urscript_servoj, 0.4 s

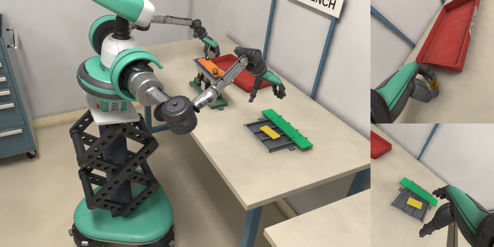R joints 86 87 -57 110 82 -75 23, 494 -401 1070, 1 0 -100, 100 0 1, 96, tips 15 -12 123, 21 106 124, 4 106 125, -13 107 122, -28 104 102. L joints 96 47 -105 50 126 -47 -45, 670 366 866, 0 0 -100, -83 55 0, 21, tips 16 -29 125, 24 -66 125, 6 -64 125, -10 -43 56, -22 -42 51. Torso joints 228. Base. Camera -255 -1315 1750, 34 74 -58, 92 -40 2
servoj([1.5009, 1.5207, -1.0031, 1.9112, 1.4318, -1.3022, 0.3964]) # right
rq_move(0) # right
set_thumb([0.015, -0.012, 0.123]) # right
set_index([0.021, 0.106, 0.124]) # right
set_middle([0.004, 0.106, 0.125]) # right
set_ring([-0.013, 0.107, 0.122]) # right
set_little([-0.028, 0.104, 0.102]) # right
servoj([1.6830, 0.8263, -1.8307, 0.8703, 2.1943, -0.8241, -0.7795]) # left
rq_move(200) # left
set_thumb([0.016, -0.029, 0.125]) # left
set_index([0.024, -0.066, 0.125]) # left
set_middle([0.006, -0.064, 0.125]) # left
set_ring([-0.010, -0.043, 0.056]) # left
set_little([-0.022, -0.042, 0.051]) # left
set_torso([0.228])
set_base([0.000, 0.000, 0.0000])

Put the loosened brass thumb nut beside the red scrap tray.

servoj([1.5009, 1.5218, -1.0031, 1.9119, 1.4325, -1.3018, 0.3963]) # right
servoj([1.7150, 0.8407, -1.8298, 0.8940, 2.1730, -0.8455, -0.7516]) # left
rq_move(184) # left
set_thumb([0.015, -0.026, 0.125]) # left
set_index([0.024, -0.070, 0.125]) # left
set_middle([0.006, -0.067, 0.126]) # left
set_little([-0.021, -0.042, 0.051]) # left
set_base([0.000, 0.000, -0.0002])
